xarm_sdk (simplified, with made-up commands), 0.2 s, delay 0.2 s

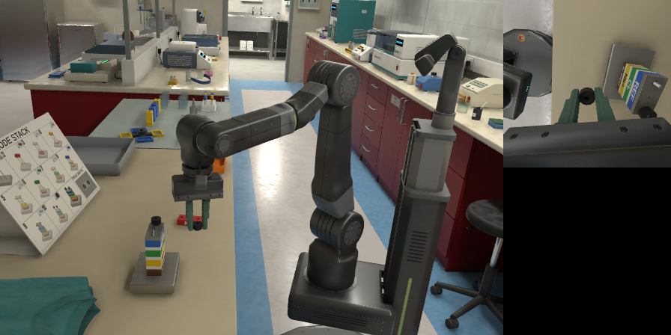R 380 310 143, 0 0 -100, 87 49 0, 23. Base. Camera 65 1204 664, 20 -91 -37, -97 -23 4
arm.set_servo_cartesian([380.2, 309.6, 143.4, 179.9, 0.0, 119.2])
arm.set_gripper_position(176)
base.move(0.0, 0.0, 0.0)

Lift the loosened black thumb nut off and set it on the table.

arm.set_servo_cartesian([355.7, 297.6, 126.7, 179.9, 0.0, 72.6])
arm.set_gripper_position(139)
base.move(0.0, -0.2, 0.0)
